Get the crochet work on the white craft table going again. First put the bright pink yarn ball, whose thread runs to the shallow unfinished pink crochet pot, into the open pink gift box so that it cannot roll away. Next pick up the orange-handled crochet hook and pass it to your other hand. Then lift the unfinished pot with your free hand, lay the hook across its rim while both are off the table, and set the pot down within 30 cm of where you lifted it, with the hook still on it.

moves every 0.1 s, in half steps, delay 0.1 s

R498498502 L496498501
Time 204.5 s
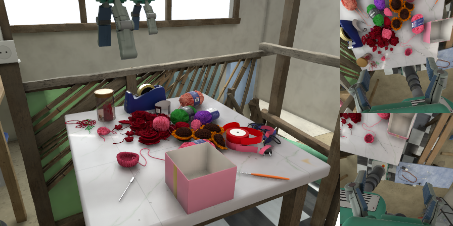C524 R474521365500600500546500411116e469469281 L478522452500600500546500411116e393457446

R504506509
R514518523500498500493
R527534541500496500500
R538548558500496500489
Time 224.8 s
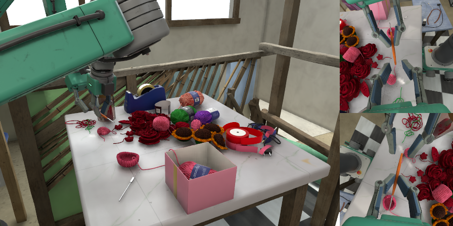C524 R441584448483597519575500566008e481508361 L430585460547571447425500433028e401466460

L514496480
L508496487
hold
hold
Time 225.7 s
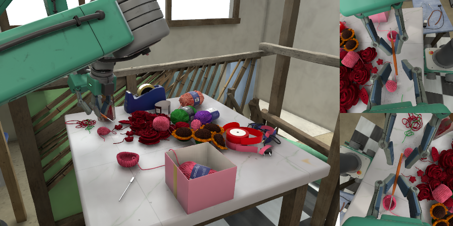C524 R441584448483597519575500566008e481508361 L433585456547571447425500433021e402466457

hold
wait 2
R500498498500500500518
hold
hold
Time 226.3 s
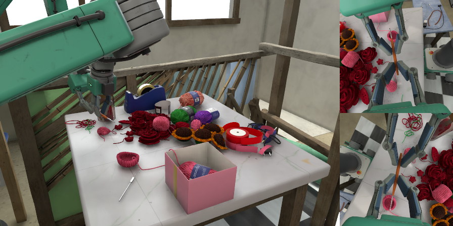C524 R441584448483597519575500566008e481508361 L433585456547571447425500433007e402466457

hold
hold
hold
R504496489
R517496475
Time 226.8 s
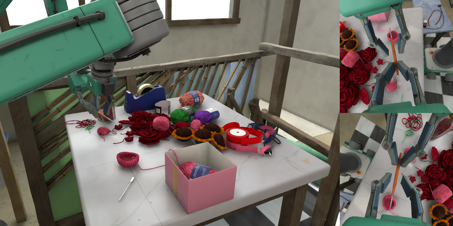C524 R441584448483597519575500566026e481508362 L433585456547571447425500433007e402466457

R536496458499500496500
R551498442492500490500e521488461
R559502431486500487500e519486461
R562512426482500485500e516488466
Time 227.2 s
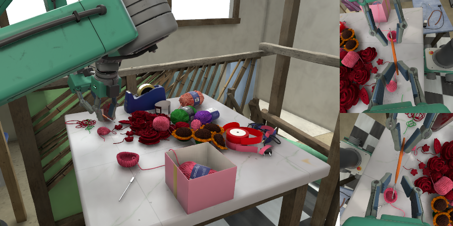C524 R448584440486597517575499566026e484505355 L433585456547571447425500433007e402466457

R557528433480500484491e510494479
R544550449482500485500e504510501
R528558467486500487500
R516550480491500492500
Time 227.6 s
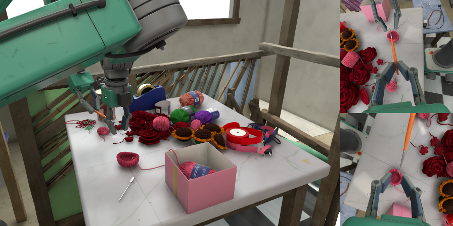C524 R460590427496600505575500566026e487504350 L433585456547571447425500433007e402466457

R508530491495500495500
R501512496
hold
hold
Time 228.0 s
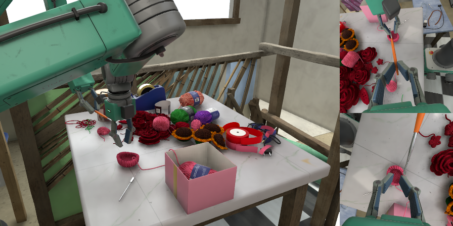C524 R462598425500600500575500566017e486506353 L433585456547571447425500433007e402466457

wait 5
R503496496
hold
hold
R498498498
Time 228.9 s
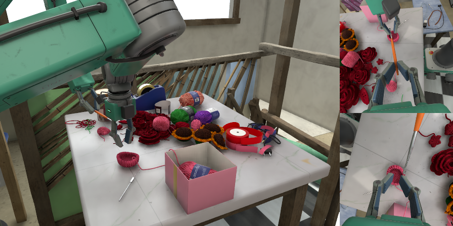C524 R462598425500600500575500566017e486506352 L433585456547571447425500433007e402466457

hold
R501502496
R510516490
R517532483
R515544484e513532496
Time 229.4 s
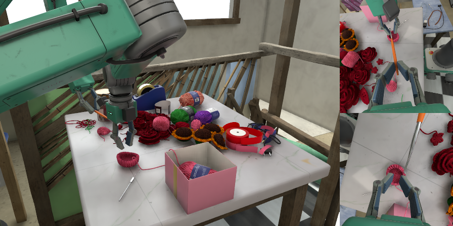C524 R464601424500600500575500566017e487507352 L433585456547571447425500433007e402466457

R510550490e509538504
R503544494
R500532498500500500516
R498516498
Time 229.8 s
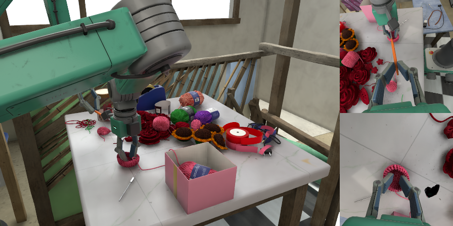C524 R465610422500600500575500566017e488513352 L433585456547571447425500433007e402466457

hold
hold
hold
hold
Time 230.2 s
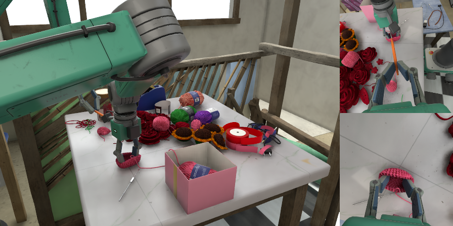C524 R465612422500600500575500566033e488514353 L433585456547571447425500433007e402466457

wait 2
R498486498
R498472498
R500458498
R498452498e502480486
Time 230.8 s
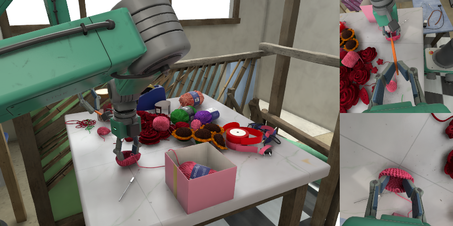C524 R465610422500600500575500566033e488512353 L433585456547571447425500433007e402466457

R498446498e502482486
R498446498 L503498494
R500452498 L515500482
R500460498 L533502465
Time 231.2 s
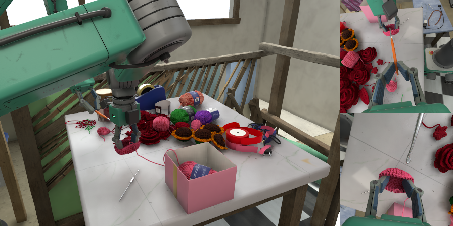C524 R465599422500600500575500566033e488507350 L434585456547571447425500433007e402466457

R500478498 L550504448
L560504438e512506480
R498496498 L563502432e506504489
L559498431e501502504
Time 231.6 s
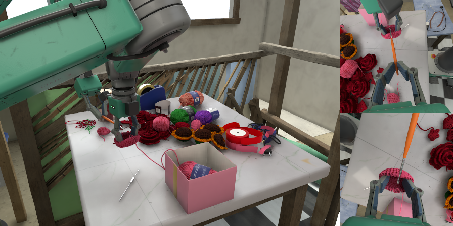C524 R466595422500600500575500566033e488504349 L443586447547571447425500434007e405467451

L552496436e505504497
L546496445e510506488
L536496456e509508497
L526496466e503506517
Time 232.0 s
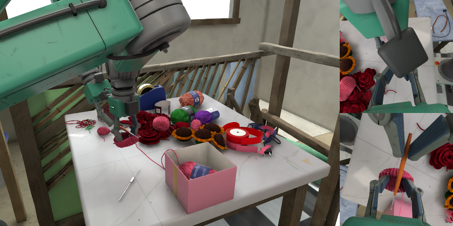C524 R465594422500600500575500566033e488504349 L455587434547571447425500433007e406467449

L513496482e500506520
R498498500 Le502506511
hold
L498496500
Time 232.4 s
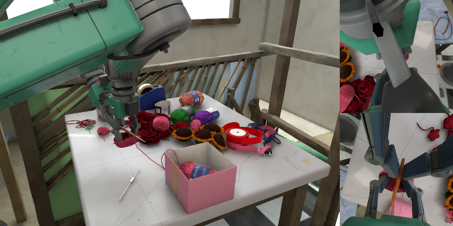C524 R465594422500600500575500566033e488504349 L459586430547571447425500433007e406468452

hold
L500504498
L500510498
L498514498
L498512498500500500518
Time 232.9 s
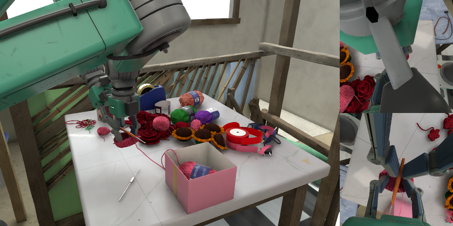C524 R465594422500600500575500566033e488504349 L459588430547571447425500434007e407469452

L498506498
hold
hold
hold
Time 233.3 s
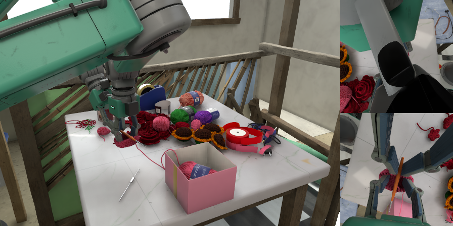C524 R465594422500600500575500566033e488504349 L459590430547571447425500434014e408470452

hold
hold
hold
hold
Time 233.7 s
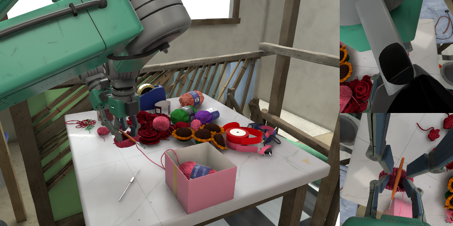C524 R465594422500600500575500566033e488504349 L459590430547571447425500434025e408470452

R498500498 L498500498
R498512498 L498512500
R498526498 L498528500
R500536500 L498538500
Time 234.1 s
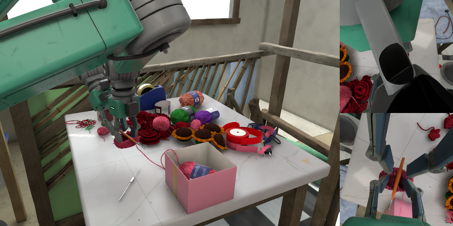C524 R465596422500600500575500566033e488505349 L459591430547571447425500434025e409471452

R500538500 L498540498
R498538498e507532507 L498540498
R498536498 L498540500
R498532498 L498534500
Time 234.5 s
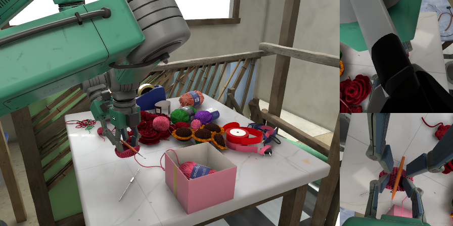C524 R465604422500600500575500566033e488509351 L459599430547571447425500434025e415478453

R500526500 L498528500e514530523
R498520498 L498522500e508526532
R498518498 L498518500e507524530
R498510500 L498508498e503512517
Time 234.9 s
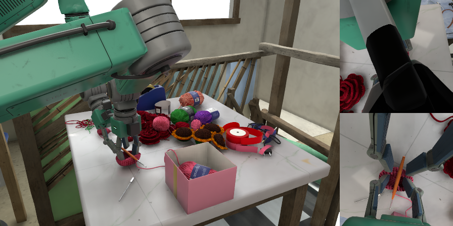C524 R465610422500600500575500566033e488513353 L459606430547571447425500434025e418484457

hold
hold
L498498500500500500475
hold
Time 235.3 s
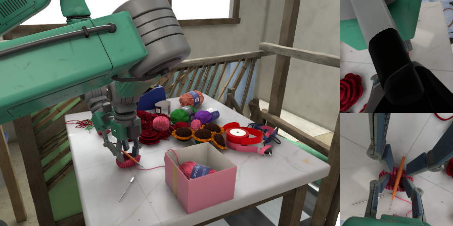C524 R465612422500600500575500566033e488514353 L458608430547571447425500433025e418486459

hold
L498496498
hold
hold
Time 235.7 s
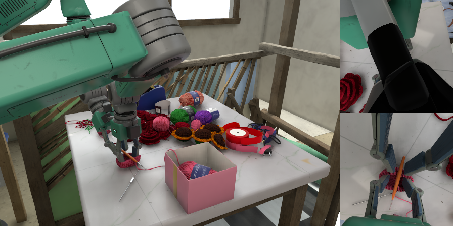C524 R465612422500600500575500566033e488514353 L458608430547571447425500434018e418486459

R498496498502500500490
R498496498502500500490
R500498498500500500490
hold
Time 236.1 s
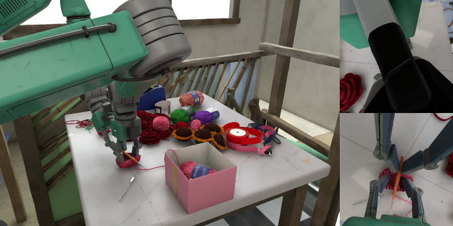C524 R465612422500600501575500566033e489514353 L458608430547571447425500434007e418486459

R498498500500500500490
hold
hold
hold
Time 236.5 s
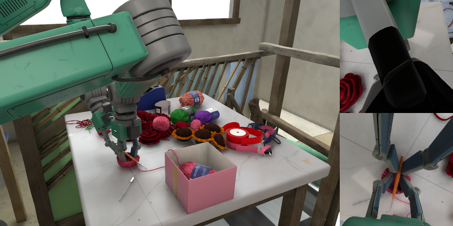C524 R465612422500600500575500566017e488514353 L458608430547571447425500434007e418486459

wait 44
R498484498500494500500
R498470498500490500500
R498462498
R498462498
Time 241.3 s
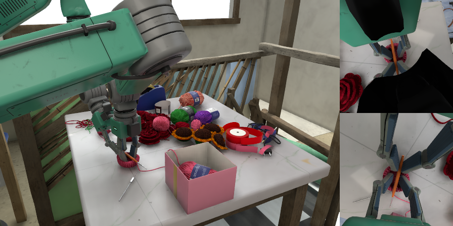C524 R465609422500600500572500569018e488513352 L458608430547571447425499434007e418486459

R501448496500498500500e501478486
R505430495500498500528e502470478
R513420484e506466467
R521420475500500500540e508462457
